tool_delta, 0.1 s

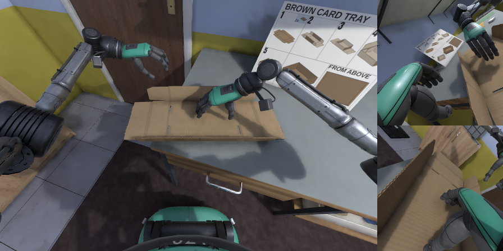R 97 405 320, -4 100 3, -100 -4 8, 96, tips 15 -12 123, 21 106 124, 4 106 125, -13 107 121, -28 104 102. L -119 331 484, 52 85 6, -85 52 -10, 55, tips 15 -12 124, 21 -82 125, 4 -82 125, -13 -83 122, -28 -84 109. Base. Head 0 44. Camera 1217, 0 83 56, 100 0 0

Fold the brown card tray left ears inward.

R498490503500502500500t500500500i500500500m500499500r500499500l500500501 L504502511506505509500t500500500i500500500m500500500r500501500l500500500 B500500500
